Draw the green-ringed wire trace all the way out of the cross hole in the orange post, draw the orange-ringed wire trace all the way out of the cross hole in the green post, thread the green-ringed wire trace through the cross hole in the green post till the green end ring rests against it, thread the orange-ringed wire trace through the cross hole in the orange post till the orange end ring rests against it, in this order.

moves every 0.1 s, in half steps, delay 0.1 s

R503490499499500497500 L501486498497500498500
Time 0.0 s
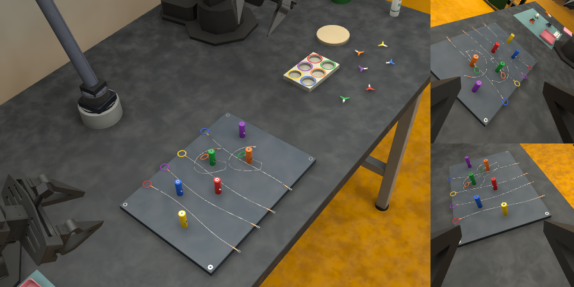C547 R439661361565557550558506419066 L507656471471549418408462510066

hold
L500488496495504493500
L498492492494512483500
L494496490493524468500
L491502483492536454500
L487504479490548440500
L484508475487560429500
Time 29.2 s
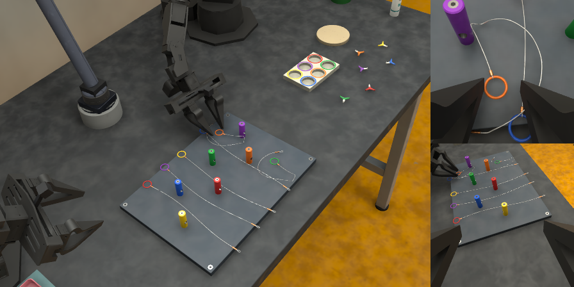C547 R439661361565557550558506419066 L483707446539579453424500435029

hold
hold
hold
hold
hold
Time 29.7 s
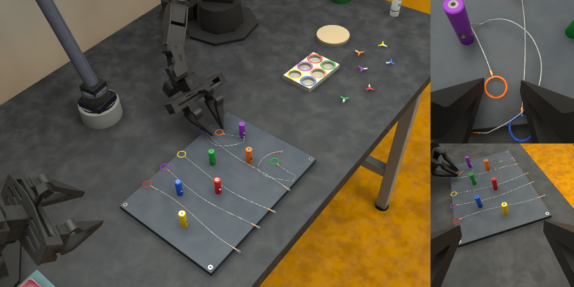C547 R439661361565557550558506419066 L483707446539579453424500435029

hold
hold
hold
hold
L500482488500498504500
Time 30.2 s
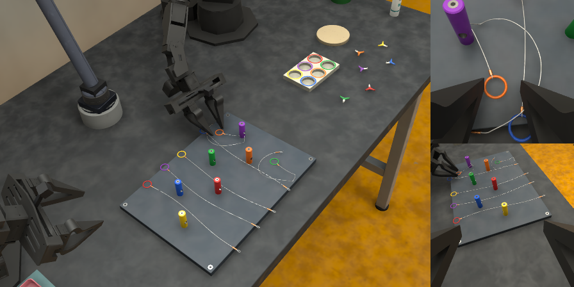C547 R439661361565557550558506419066 L483707446539579453424500435029

L502480488505494507500
L505478487513490517500
L508480486520484525500
L509484489525480533500
L506484490527478538500
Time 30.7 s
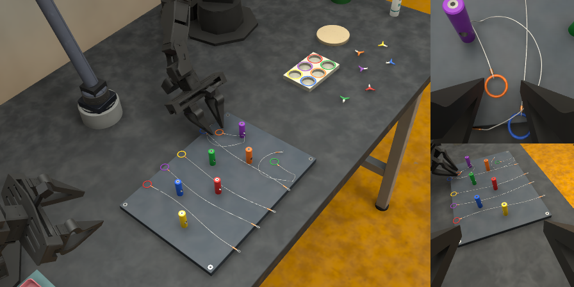C547 R439661361565557550558506419066 L483706446536585461425501433029

L504484489528478541500
L504486489528480541500
L504488489523482536500
L503492490519484531500
L500496491511490522500
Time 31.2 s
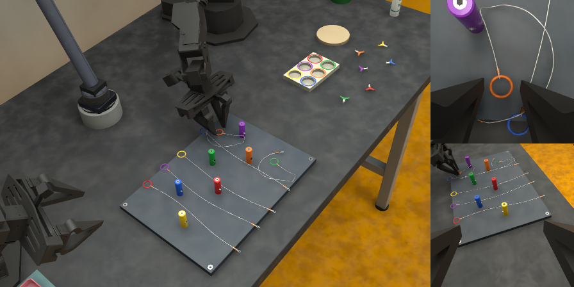C547 R439661361565557550558506419066 L485707447517597485435499424029

L500498491504494514500
hold
L500492488
L500492488497500501500
L500492488497500501481
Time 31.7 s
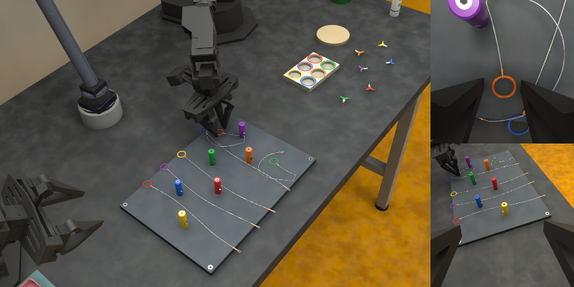C547 R439661361565557550558506419066 L485708447508599491439498421029

hold
hold
hold
hold
hold
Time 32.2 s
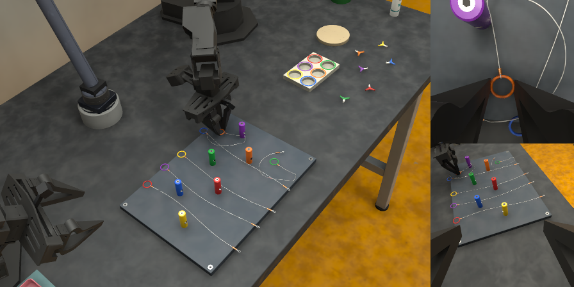C547 R439661361565557550558506419066 L485708447508599492439499421019

hold
hold
hold
hold
hold
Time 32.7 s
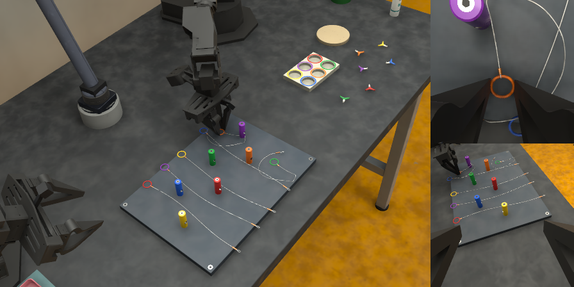C547 R439661361565557550558506419066 L485708447508599492439499421019

hold
hold
L497478494494502499500
L498462499491502495500
L499444502489506491500
L499422506485508487500
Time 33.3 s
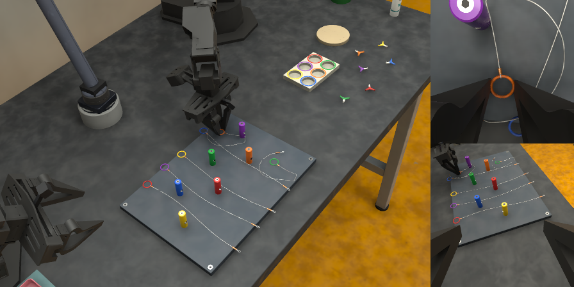C547 R439661361565557550558506419066 L485708447509599492439499421019

L498400508479512484500
L496386511478514483500
L498376512476516482500
L500372512475516479500
L505368507474516481500
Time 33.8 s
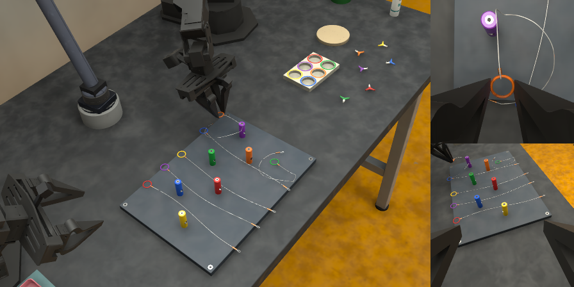C547 R439661361565557550558506419066 L486694450518597483433500426019

L504364505473514483500
L505374503476512486500
L505390503477512487500
L505420503484510488500
L506448501
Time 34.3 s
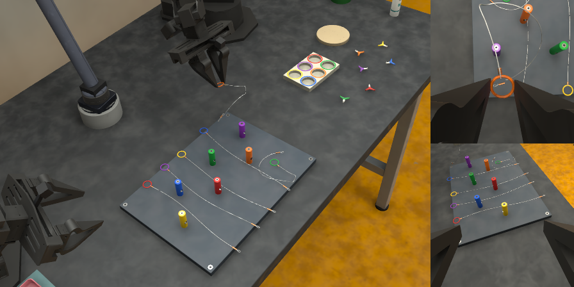C547 R439661361565557550558506419066 L487675452527591470426499432019

L507484499
L508512498495500497500
L506532497496500500500
L505546496
L503558495
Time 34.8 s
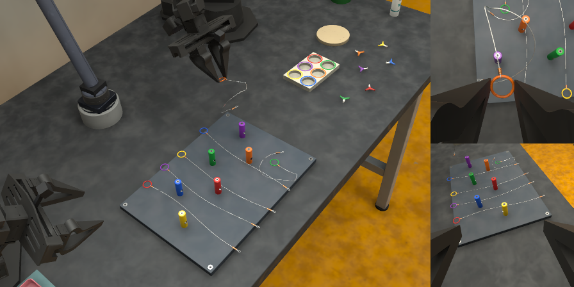C547 R439661361565557550558506419066 L488674452529589466425500434019

L501562494
L499566490
L498568487
L496570482
L494570478
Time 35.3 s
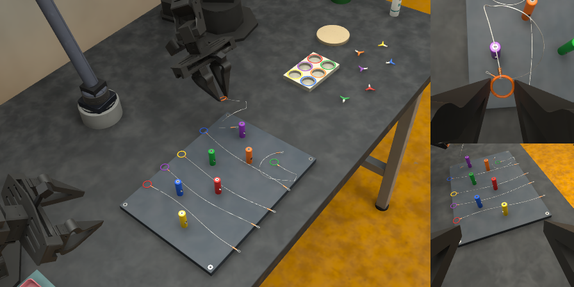C547 R439661361565557550558506419066 L488687451529589466425499434019

L489566471496502500500
L487558463
L486548464
L488536468495502502500
L489518471
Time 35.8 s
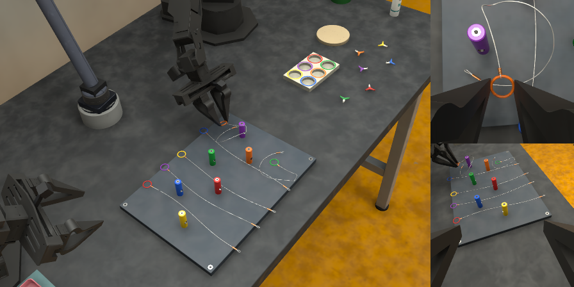C547 R439661361565557550558506419066 L487702447529590467425500434019

L492506477
L493496480
L494488483493502501510
hold
hold
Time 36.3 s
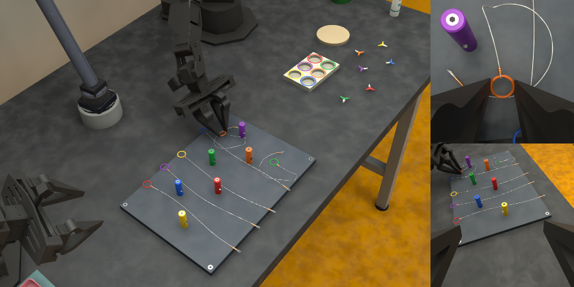C547 R439661361565557550558506419066 L486707445529590466425499434023

hold
hold
hold
hold
hold
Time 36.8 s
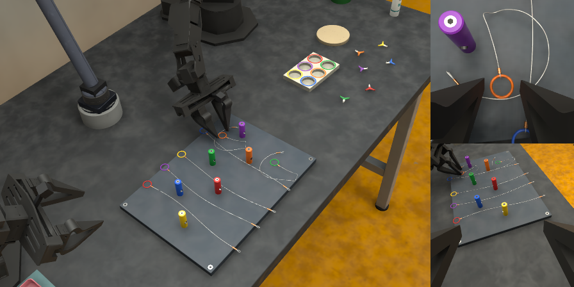C547 R439661361565557550558506419066 L486707445529589466424499435029

hold
hold
hold
hold
hold
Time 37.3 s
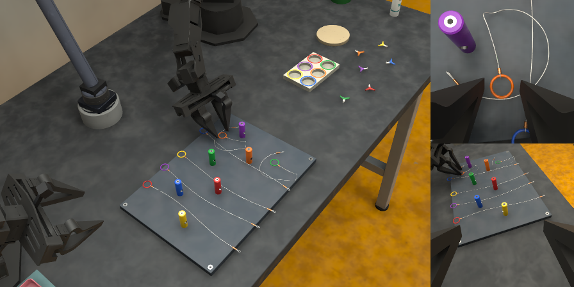C547 R439661361565557550558506419066 L486707445529589466424499435029

hold
hold
hold
hold
hold
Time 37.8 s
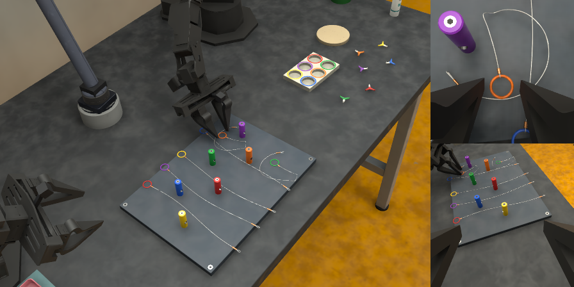C547 R439661361565557550558506419066 L486707445529589466424499435029

L502468485493496501500
L510450483493490501500
L520420477492480502500
L528396470492470502497
L538384464489460503500
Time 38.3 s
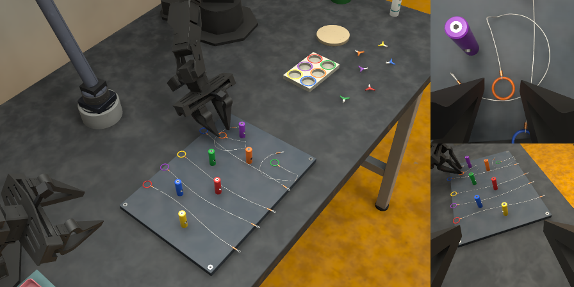C547 R439661361565557550558506419066 L487705444530590468427500432029

L542390462490452501500
L546412459489450499500
L548436460490448497500
L551464462491450495500
L552474465492448493500
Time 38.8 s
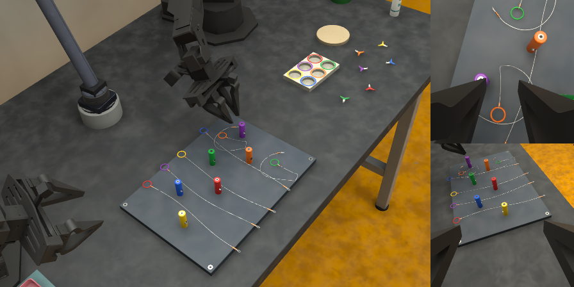C547 R439661361565557550558506419066 L494691439539589476450498413026

L552478465493448492500
L552482465493448492500
L550488464496450495500
L550498464495452502500
L551510467495452509500
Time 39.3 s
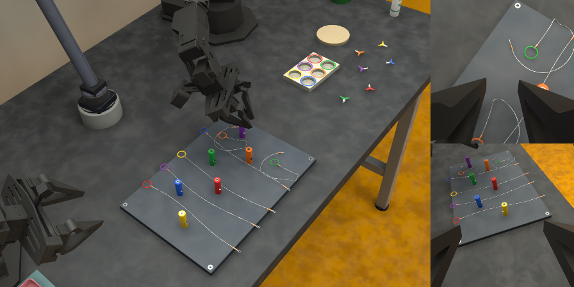C547 R439661361565557550558506419066 L503691434549587491483499401026

L551522471494454515500
L547526474494458519500
L542524475494462519500
L531514478493470517500
L520504481493478512500
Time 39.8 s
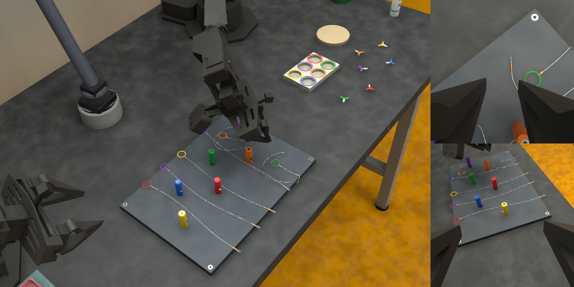C547 R439661361565557550558506419066 L512698430542591505512499401026

L511492485
hold
hold
hold
hold
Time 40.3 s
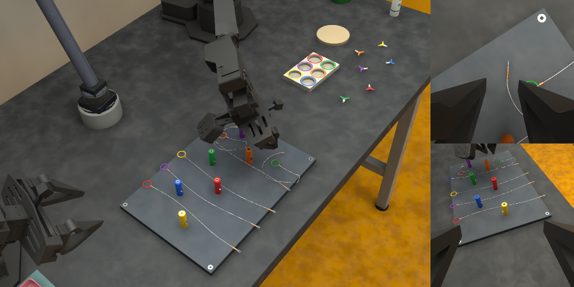C547 R439661361565557550558506419066 L514701429537593508521500402026

hold
hold
hold
L504482493493500505497
L505486496490500513492
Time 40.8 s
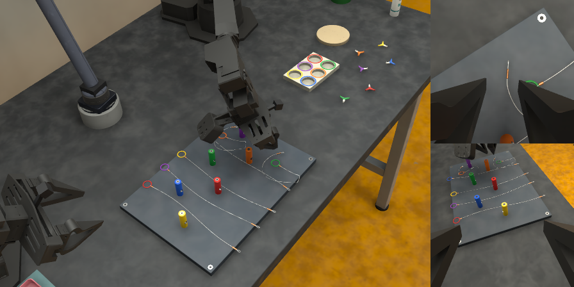C547 R439661361565557550558506419066 L514701429536593508521500402026

L509492496488502525500
L514492496487502536495
L516490493484500541500
L515492490483498539500
L509494489486498529500
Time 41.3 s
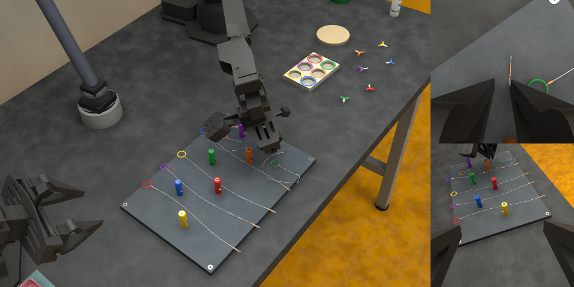C547 R439661361565557550558506419066 L514706429520598505519501402013

L503492490487500518500
L500494491
L500498491
L500498491495500502500
L502498492495500502489
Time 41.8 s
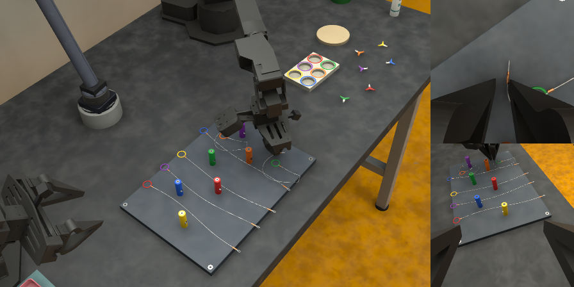C547 R439661361565557550558506419066 L516708429507600501520499402011

hold
hold
hold
hold
hold
